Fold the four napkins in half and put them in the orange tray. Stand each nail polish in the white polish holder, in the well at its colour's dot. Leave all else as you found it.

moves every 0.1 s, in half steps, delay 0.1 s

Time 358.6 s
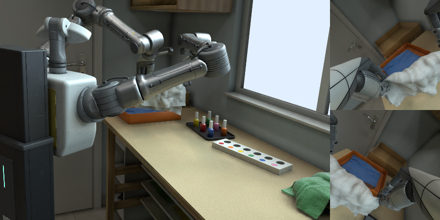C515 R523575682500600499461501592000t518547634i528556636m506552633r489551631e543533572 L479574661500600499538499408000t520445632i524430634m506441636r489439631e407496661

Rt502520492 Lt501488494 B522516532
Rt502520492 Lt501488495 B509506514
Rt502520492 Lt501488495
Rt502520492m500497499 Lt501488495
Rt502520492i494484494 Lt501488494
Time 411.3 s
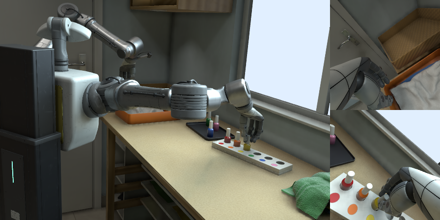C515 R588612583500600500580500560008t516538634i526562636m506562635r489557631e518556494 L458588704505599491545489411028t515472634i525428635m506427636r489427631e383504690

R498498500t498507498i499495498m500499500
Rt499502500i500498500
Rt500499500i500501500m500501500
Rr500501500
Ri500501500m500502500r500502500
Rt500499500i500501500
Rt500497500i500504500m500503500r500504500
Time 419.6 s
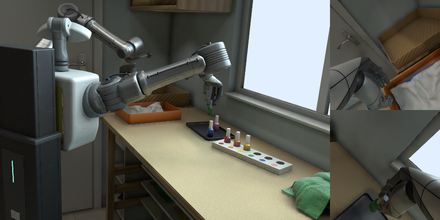C515 R563594673500600500580500560008t516535634i525560636m506559635r489554631e544531568 L458588704505599491545489411028t515472634i525428635m506427636r489427631e383504690

R514454450t501510497i498493497e496492454
R518464438t501511497i498492497e498500442
R521478432t500508498i499493498e498506438
R519488432t500508498
R519494432t500508498
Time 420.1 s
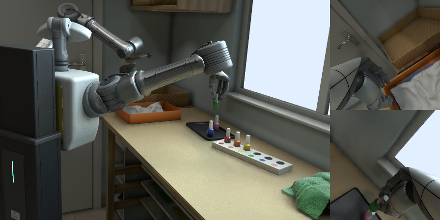C515 R567586660500600500580500560008t516535634i525560636m506559635r489554631e543530555 L459588704505599491545489411028t515472634i525428635m506427636r489427631e383504690

R519494432t500508497i498493497
R521494430t500508497m500498499
R521496428t500509497
R521496428
R521496428t500509498
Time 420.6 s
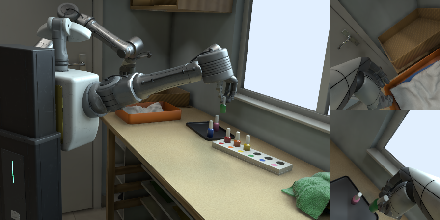C515 R574586640500600500580500560008t516535634i525559636m506559635r489554631e541536535 L458588704505599491545489411028t515472634i525428635m506427636r489427631e383504690

R521496428
R523496428t500509498
R521496428t500509498
R521498428t500509498
R521498428t500509498
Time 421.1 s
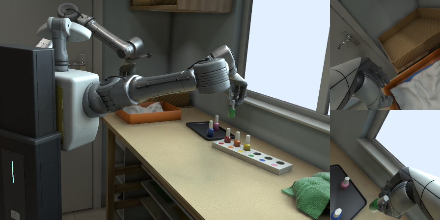C515 R580586622500600500580500560008t516535634i525559636m506559635r489554631e535543520 L458588704505599491545489411028t515472634i525428635m506427636r489427631e383504690

R521498430t500509497
R521498428t500509497e478526456
R521498428t500509497e478532456
R521498428t500509498e478530460
R521500428t500509498
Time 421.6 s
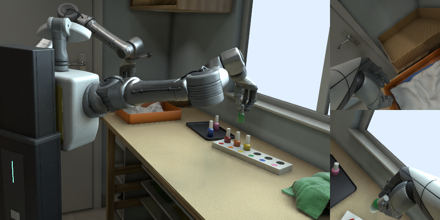C515 R586586603500600500580500560008t516535634i525559636m506559635r489554631e529550507 L459588704505599491545489411028t515472634i525428635m506427636r489427631e383504690

R521502430t500509498
R521502432t500509498
R520502434t500509497
R520504434t500509498
R520518434t500509498m500499500
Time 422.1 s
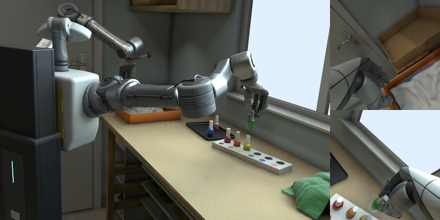C515 R592587587500600500580500560008t516535634i525559636m506559635r489554631e524554500 L459588704505599491545489411028t515472634i525428635m506427636r489427631e383504690

R520532436t500509498
R514544450t500509497m500499499e482522480
R510550464t500509497m500498499
R504552480t500508497
R500548488t500508498
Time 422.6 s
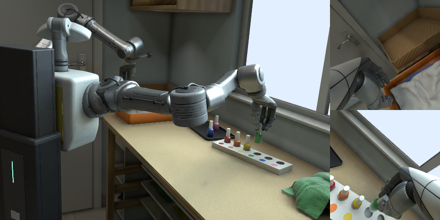C515 R596598574500600500580500560008t516535634i525560636m506559635r489554631e518559494 L459588704505599491545489411028t515472634i525428635m506427636r489427631e383504690

R498538494t500508498
R498528496500500500500t500509498
R496516498t500509498
Rt500509498
Rt500509498
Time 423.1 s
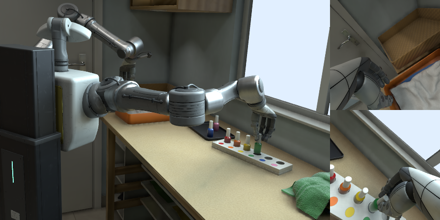C515 R597606573500600500580500560008t516535634i525560636m506559635r489554631e517559492 L459588704505599491545489411028t515472634i525428635m506427636r489427631e383504690

R498496500t500509497m500499499
Rt500509497
R500498500t500509497
R500500500t500508498
R498502500t500508498
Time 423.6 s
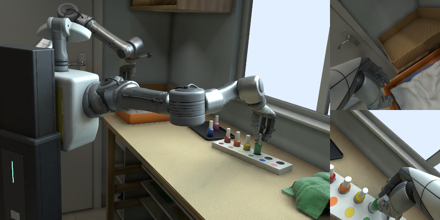C515 R597606573500600500580500560008t516535634i525560636m506560635r489554631e517559493 L459588704505599491545489411028t515472634i525428635m506427636r489427631e383504690

R498502500t500508498
R498504500t500509498m500499500
R498508500t500509498e504508502
R498510500t500509498e502510500
R498508498t500508498e502500502
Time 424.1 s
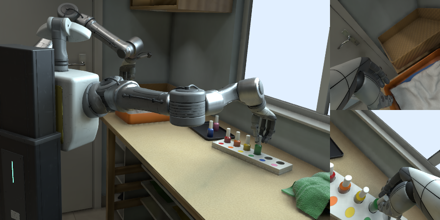C515 R597609574500600500580500560008t516535634i525560636m506560635r489554631e517560493 L459588704505599491545489411028t515472634i525428635m506427636r489427631e383504690

R496508498t500508497e502498502
R496506500t499508497
R498508500t499508497
R498508500t499508498
Rt499508498
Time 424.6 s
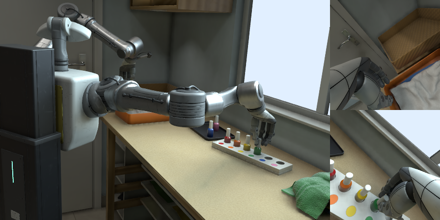C515 R597611574500600499580500560008t516535634i525560636m506560635r489554631e517560493 L458588704505599491545489411028t515472634i525428635m506427636r489427631e383504690

R496500498t499508498
Rt499509498
Rt499509498
Rt500507498i499495498
Rt500502499i500498499
Rt500499500i500501500m500501500
Rr500501500
Rt500499500i500501500m500502500r500502500
Ri500501500m500502500
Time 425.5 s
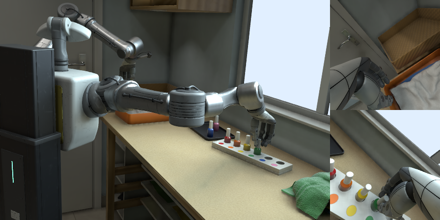C515 R597612573500600500580500560011t516533634i525561636m506560635r489554631e517560493 L458588704505599491545489411028t515472634i525428635m506427636r489427631e383504690

Rt500497500i500503500m500503500r500504500
Rt499494500i500508500m500508500r500508500
Rt499491500i500513500m500512500r500515500
Rt499491500i500513500m500513500r500518500
Rt499495500
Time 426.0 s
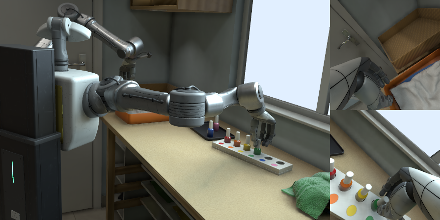C515 R597612574500600500580500560029t514526634i525571636m506571635r489566631e517560493 L458588704505599491545489411028t515472634i525428635m506427636r489427631e383504690

Rr500508500
Rt500501500
Rt500502500
Rt500502500
Rt500502500
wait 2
R498484500
